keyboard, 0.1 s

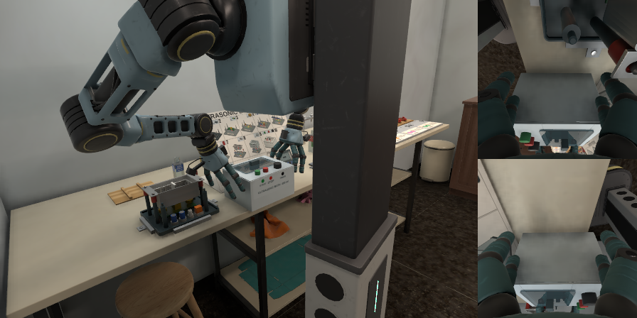R 145 378 1001, -27 94 -20, 59 0 -81, 109, tips 18 -63 132, 19 63 131, -19 63 131, -19 -63 131. L -67 377 847, 28 94 20, -59 0 81, 109, tips 19 63 131, 19 -63 131, -19 -63 131, -19 63 131. Base. Camera 453, -2 32 95, 100 7 0

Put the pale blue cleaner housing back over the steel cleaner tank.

R> a2 s1 L> d3 w1 x1
